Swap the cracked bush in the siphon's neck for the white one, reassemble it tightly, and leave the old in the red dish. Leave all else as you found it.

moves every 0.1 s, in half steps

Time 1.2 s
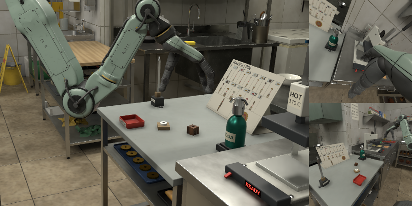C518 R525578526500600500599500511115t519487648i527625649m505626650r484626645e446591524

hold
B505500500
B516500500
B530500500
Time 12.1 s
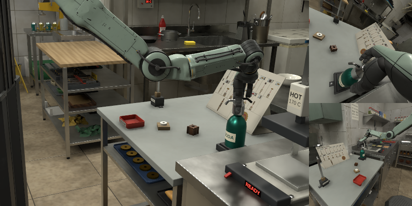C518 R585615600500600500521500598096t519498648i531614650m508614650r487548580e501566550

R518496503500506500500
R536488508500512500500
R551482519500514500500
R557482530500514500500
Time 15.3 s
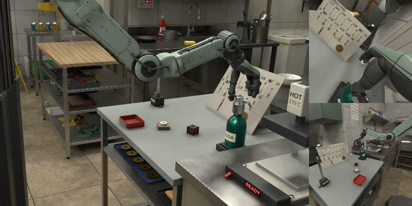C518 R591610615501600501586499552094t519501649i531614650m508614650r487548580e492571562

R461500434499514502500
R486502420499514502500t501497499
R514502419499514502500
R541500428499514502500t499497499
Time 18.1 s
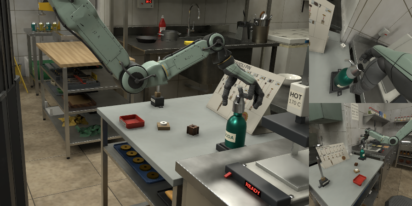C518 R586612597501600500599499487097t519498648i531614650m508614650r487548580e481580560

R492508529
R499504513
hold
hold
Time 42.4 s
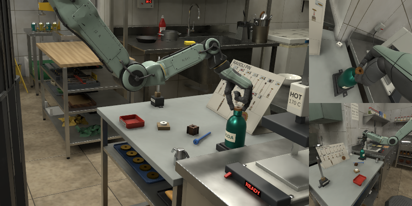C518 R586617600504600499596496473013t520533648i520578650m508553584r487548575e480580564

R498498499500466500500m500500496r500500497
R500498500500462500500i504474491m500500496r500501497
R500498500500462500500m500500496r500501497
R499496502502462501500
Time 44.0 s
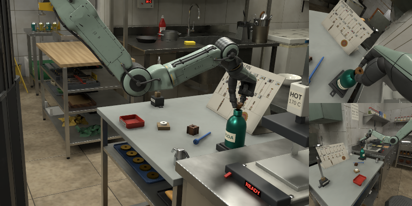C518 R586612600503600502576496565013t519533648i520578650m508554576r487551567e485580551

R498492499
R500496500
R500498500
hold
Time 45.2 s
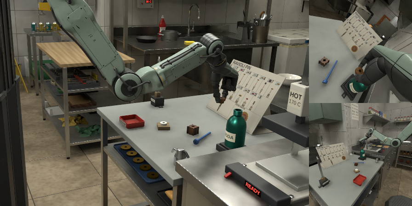C518 R568611611503600502566496575013t519533648i520578650m508554576r487551567e477585553

R417524554500484500500
R417524554501484503500
R417526552501484503500
R417526552500484500500
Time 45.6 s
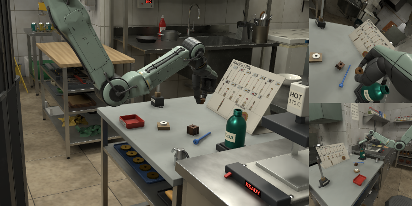C518 R552616622503600503558496581013t519533648i520578650m508554576r487551567e466591555

R415526553500484500500
R415524553501484503500
R417524552501484503500
R417526552502484501500
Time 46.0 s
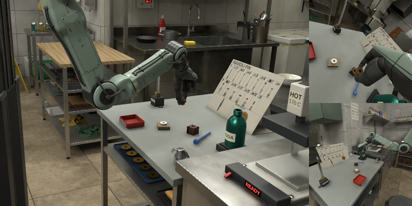C518 R531622635502600503546496589013t519533648i520578650m508554576r487551567e456594555

R417526552500484500500
R417526552500484500500
R417524552502484501500
R417524552501484503500
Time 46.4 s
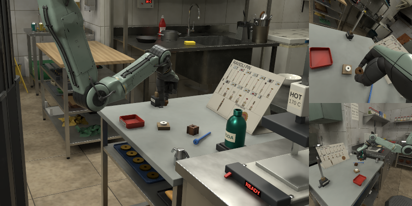C518 R512628646502600503535496594013t519533648i520578650m508554576r487551567e448596556

R417524552501484503500
R417526552500484500500
R417526554500484500500
R417524554502484501500
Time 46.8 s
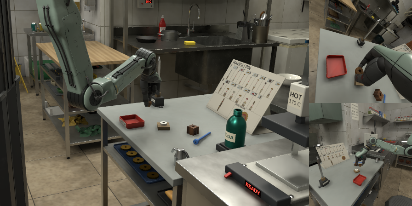C518 R493634658502600503523497597013t519533648i520578650m508554576r487551567e443597557

R417524552502484501500
R420528551501484503500
R423532548502484501500
R435534542502486501500
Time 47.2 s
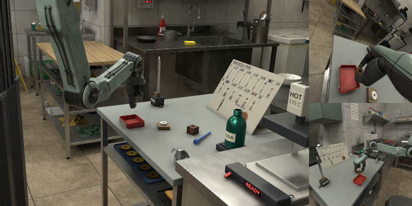C518 R476641669501600503511497599013t519533648i520578650m508554576r487551567e439597560

R447532532502488501500
R467526521502490501500
R483520510
R494510504
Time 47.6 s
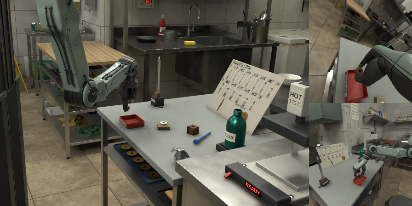C518 R469646673501600503506497600013t519533648i520578650m508554576r487551567e438597562

R500502500500498500500
R500500500
R500500500
hold
hold
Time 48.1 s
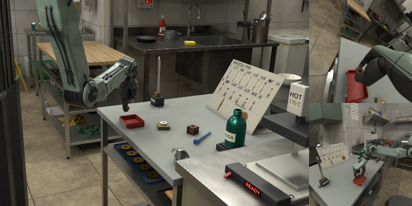C518 R469646673501600503505497600013t519533648i520578650m508554576r487551567e438596562

R506504496
R513510490
R524518484
R530526480
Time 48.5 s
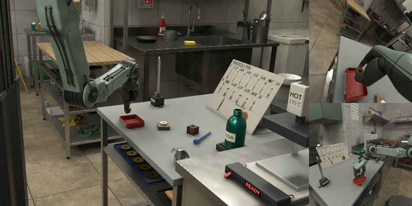C518 R472648672501600503505497600013t519533648i520578650m508554576r487551567e439597562

R527536483
R521540487
R512538492
R503532497
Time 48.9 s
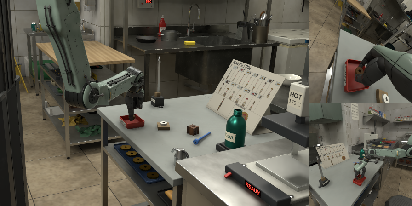C518 R477657669501600503505497600013t519533648i520578650m508554576r487551567e440597560

R500522500
R499510502
R500504500
hold
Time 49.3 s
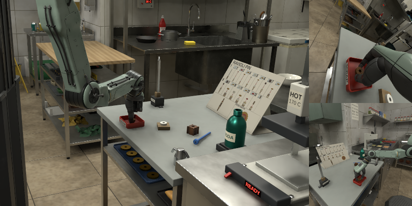C518 R477660669501600503505497600013t519533648i520578650m508554576r487551567e440597561

hold
hold
Rt502512497i502487496
R500500500500498500500t500501500i500499500
Rt500499500i500501500
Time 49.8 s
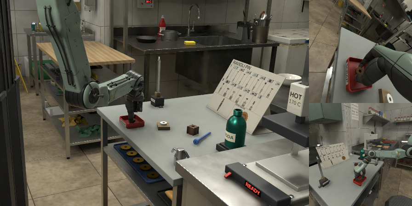C518 R477660669501600503504497600015t519532648i520578650m508554576r487551567e440597561

hold
Rt500500499i500501500
Rt500499500
R500492500t500496500i499505500m500500501r500500501
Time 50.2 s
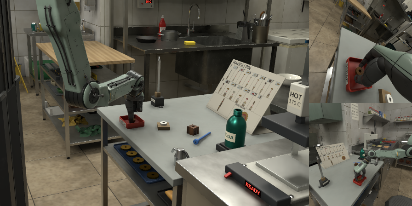C518 R477660669501600503504497600018t519531648i520581651m508554576r487551567e440597561

R500480500500502500500t500492500i499509499m500499506r500498506
R500464500t500494500i499507499m500500507
R498454499t501497500i500503499m500500507r500499506
R500458500m500500507r500499507
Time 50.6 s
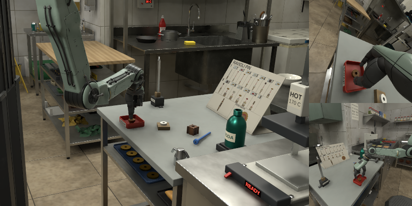C518 R477651669501600504505496600027t519524648i519588649m508553584r487549574e440597560

R500470500t500501500i500499500m500500503r500499506
R500484500m500500503
Rm500500502r500500502
R500500500
Rm500500502
hold
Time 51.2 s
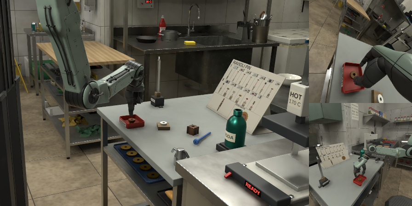C518 R477648669501600503505497600026t519525648i519588650m508553589r487548580e440597560

Rt500496501i500505501
Rt500484502i499517502
Rt500472501i500529500
Rt500468499i500529498
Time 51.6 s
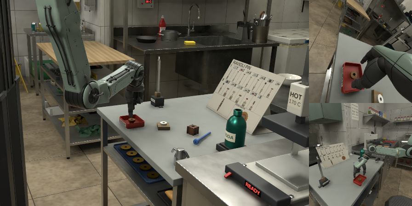C518 R477649669501600503505497600058t519505650i519611651m508553589r487548580e440597560

Rt500476497i501520497
hold
hold
hold
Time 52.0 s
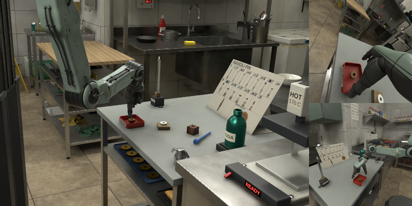C518 R477649669501600503505497600083t519487647i520624649m508553589r487548580e440597560

R507494499500504500500t501502501i500494502
R517488496500510500500t501505501i500491501
R534486491500518500500t500509501i500488501
R554488486502526501500t500511501i500489500
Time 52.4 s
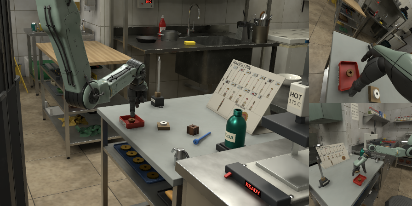C518 R482646667501600503515497599071t520492648i520613650m508553589r487548580e440597560

R575494482502532501500t500510501i500490500
R590504477500534500500t500507499i500490499
R597512476500534500500t500505498i500490493
R594520477501536498500t499507499i500490488
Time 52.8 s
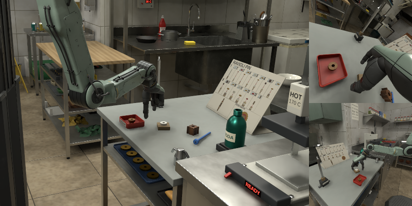C518 R499647663501600504537496593055t520503649i520601648m508553589r487548580e444596560

R582526480499534497500t500508499i502491484
R563526483499528497500t500509496i502493489
R540522488501520498500t501511488i502496492
R521516496501512498500t502512482i501497497
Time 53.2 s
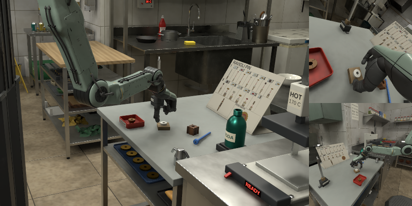C518 R514653659502600504557496582035t521517641i522589631m508553589r487548580e447595561

R509510499t502510484
Rt499503500i500496499m500500499r500500499
Rt499498501i499500500m500499500r500500501
Rt500501498r500500501
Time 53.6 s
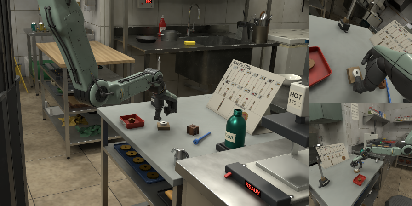C518 R515654659502600504557496582029t521522634i522587630m508552589r487548580e448595562

Rt501505497i501496499m500500499r500500499
Rt501500497i500501500m500501500r500500499
Rt500499500i500500499
R501500498t500499498i499503501m500500501r500500501
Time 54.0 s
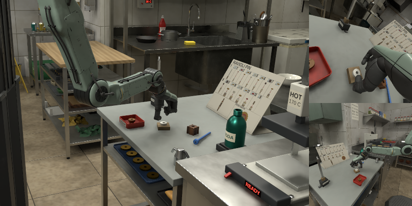C518 R515654659503600504557496582028t522523630i522587630m508553589r487548579e447595562

R501502498i500501500
R500506500
R502512501
R502522501
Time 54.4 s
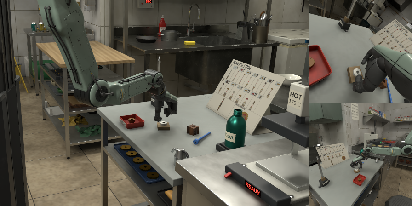C518 R515656659502600503557496582027t522524629i522588630m508553590r487548580e448595562

R503528499
R503528499
R502522501
R500516500
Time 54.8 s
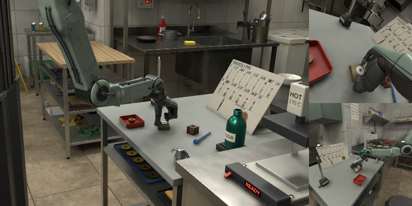C518 R516661659502600504557496582027t522524629i522588630m508553590r487548580e448595563

R498510499
hold
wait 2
Rt501504500i500497500
Rt501507500i501493500
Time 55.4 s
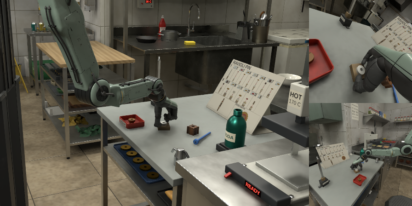C518 R515662659502600504557496582026t522525629i522588630m508553590r487548580e448595563

Rt501510500i501490501
Rt500510500i501489501
Ri501495500
Rt500497499i500498498r500500499
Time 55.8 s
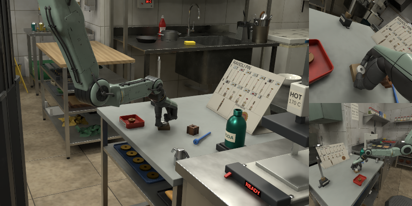C518 R515662659503600504557496582014t522533630i523579632m508553590r487548580e448595563

Rt501502497i501493496m500500497r500500497
Rt501507495i502489494m500499496r500500496
R502498501t501510496i502489495
R500494500t501513495i502487495m500500496r500500496
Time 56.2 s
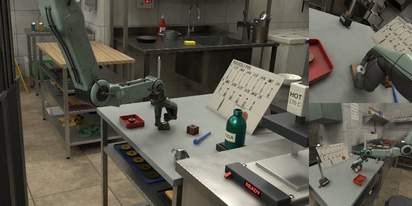C518 R516662659502600503557496582014t523532629i523578630m508552586r487548576e448595563

R503484497m500500496
R507472494m500500496r500500497
R517460485m500500496r500501497
R531448472
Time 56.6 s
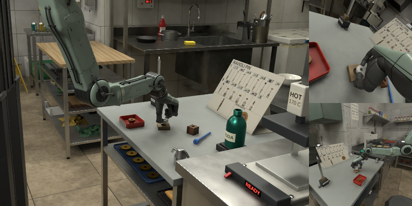C518 R517656658503600504557496582013t523532629i523578630m508552581r487549572e448595561

R547444461m500500496r500501497
R560444449
R570446443m500501497r500501497
R574450438
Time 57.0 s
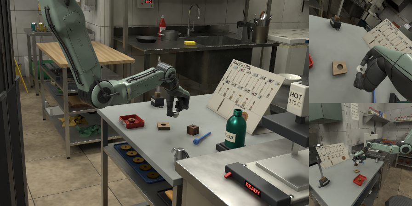C518 R530644647503600504557495582014t523533629i523578630m508552577r487550569e452595559

R574454438
R574454438m500501499r500501499
R576452439
R574452438
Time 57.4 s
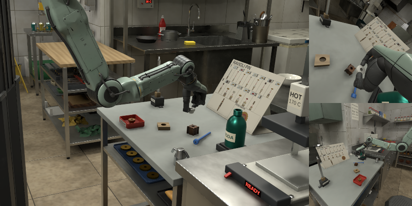C518 R546634633502600504557495582014t523533629i523578630m508554576r487551567e461592557

R574452438
R574454438
R574454438
R574452438
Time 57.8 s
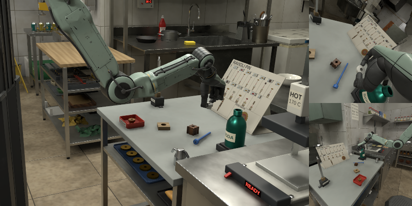C518 R561625621502600504557495582014t523533629i523578630m508554576r487551567e472588555

R574454438498502499500
R574456438
R570464443
R560476449500500500500
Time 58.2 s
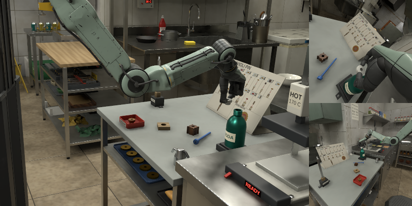C518 R579614606503600503558496581014t523533629i523578630m508554576r487551567e485580552

R545490460
R528500475
R514504488
R505502498
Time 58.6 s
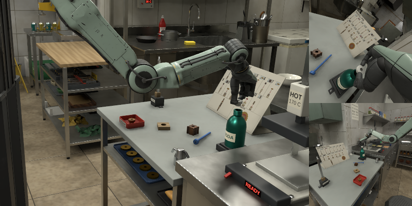C518 R586613600502600504558496582014t523533629i523578630m508554576r487551567e490577550

R503500499
hold
hold
hold
hold
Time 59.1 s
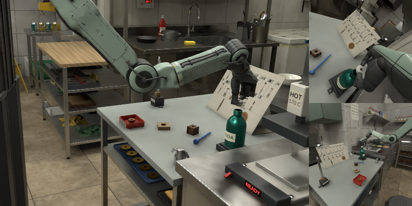C518 R586613600503600503558496581014t523533629i523578630m508554576r487551567e490576549

R498504499
R498510499
R500516500
R501520498
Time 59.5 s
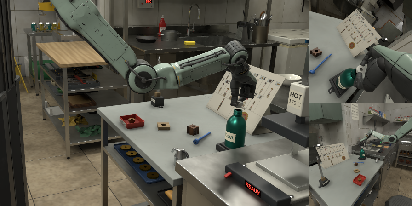C518 R586616600503600503558496581014t523533629i523578630m508554576r487551567e490577549

R501522498
R500520500
R500518500
R498520499
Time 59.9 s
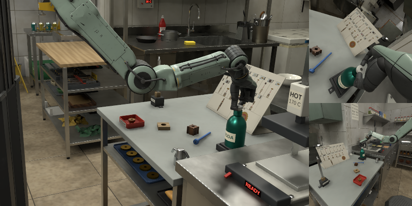C518 R586619599503600503558495581014t523533629i523578630m508554576r487551567e489577549

R498524499
R500526500
R500524500
R498522499
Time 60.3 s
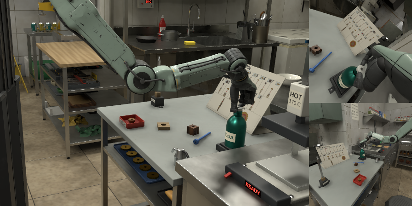C518 R586621599503600504558495581014t523533628i523579630m508554576r487551567e489577549

hold
R500520500
R498514499
R498510499
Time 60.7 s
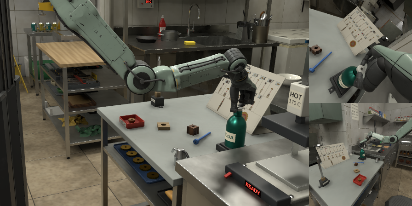C518 R586621599503600503558495581014t523533628i523579630m508554576r487551567e489578549

R500506500
hold
R498506499
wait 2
Rt500509498i502487498
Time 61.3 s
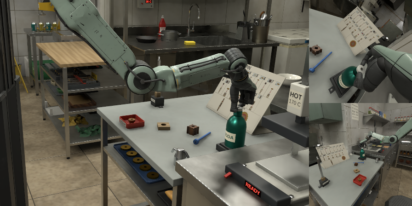C518 R586621599503600503558496581014t523533628i523579630m508554576r487551567e489578549

Rt501501508i499498510m500500502r500500501
Rt499484519i497521520m500499506r500499504
Rt493464519i496539517m500501508r500499506
Rt496456514i498539507m500499511r500499506
